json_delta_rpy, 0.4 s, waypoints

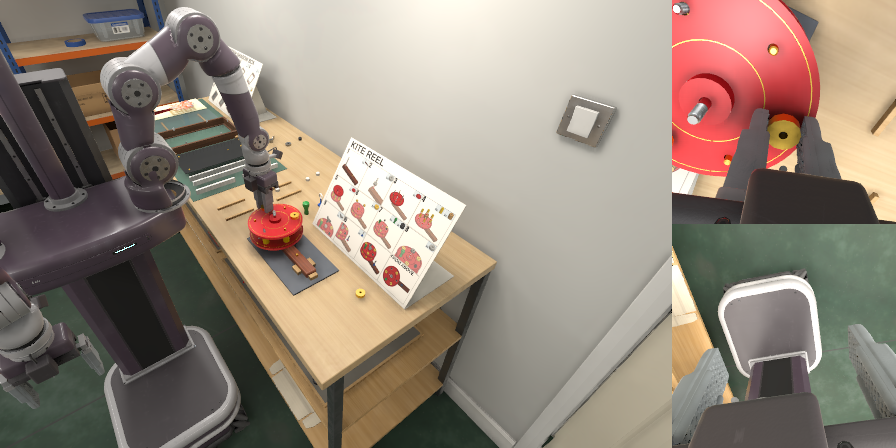R 333 -104 100, 0 0 -100, 0 -100 0, 94. L 63 449 101, 0 1 -100, -97 -23 -1, 25. Base. Camera 896 93 755, -62 46 -64, 60 80 0

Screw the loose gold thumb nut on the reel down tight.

{"right": {"position": {"x": 0.1, "y": 0.0, "z": -0.1}}, "left": {"position": {"x": 0.5, "y": -0.4, "z": -0.8}, "rotation": {"roll": 0.0, "pitch": 0.0, "yaw": -0.7}, "grip": 0.41}, "base": {"forward": 0.1, "left": 0.0, "turn_left": 0.0}}
